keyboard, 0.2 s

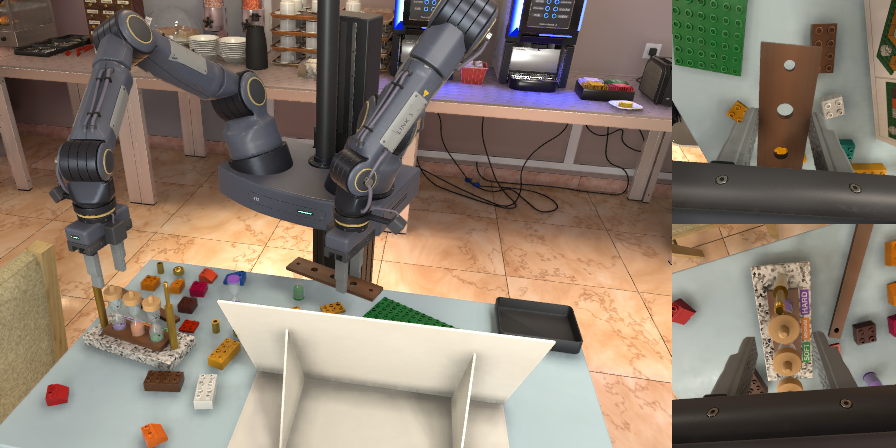R -406 583 852, 0 100 0, 35 0 94, 49. L 42 598 872, -1 100 0, -51 0 -86, 44. Base. Camera 742, 1 48 88, 100 -3 0

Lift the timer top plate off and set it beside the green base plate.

L> d46 f12 w6 e1 x10
